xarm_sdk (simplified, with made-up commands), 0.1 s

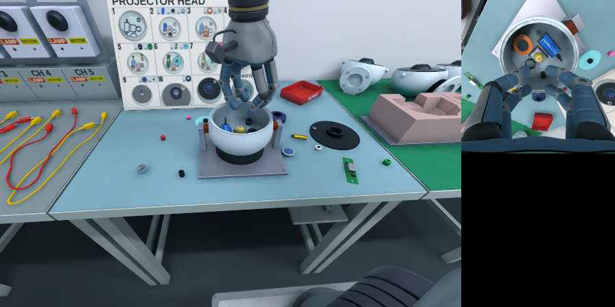R 674 123 883, 8 -7 -99, 69 73 0, 23, tips 19 -19 147, 18 19 147, -18 19 146, -18 -19 146. Base. Head -4 43. Camera 317 184 1071, 73 -5 -68, -7 -100 0
arm.set_servo_cartesian([674.3, 123.2, 883.0, 180.0, 6.0, 136.6])
arm.set_gripper_position(153)
arm.move_thumb(18.7, -19.4, 146.9)
arm.move_index(18.4, 19.2, 146.6)
arm.move_middle(-18.4, 19.2, 146.4)
arm.move_ring(-18.4, -19.3, 146.4)
base.move(0.0, 0.0, 0.0)
head.move(-3.9, 43.1)

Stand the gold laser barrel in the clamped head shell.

arm.set_servo_cartesian([680.5, 106.7, 886.4, 180.0, 6.0, 145.4])
arm.set_gripper_position(258)
arm.move_thumb(18.7, -27.5, 146.9)
arm.move_index(18.4, 27.4, 146.6)
arm.move_middle(-18.4, 27.4, 146.4)
arm.move_ring(-18.4, -25.8, 146.4)
head.move(-4.0, 43.1)
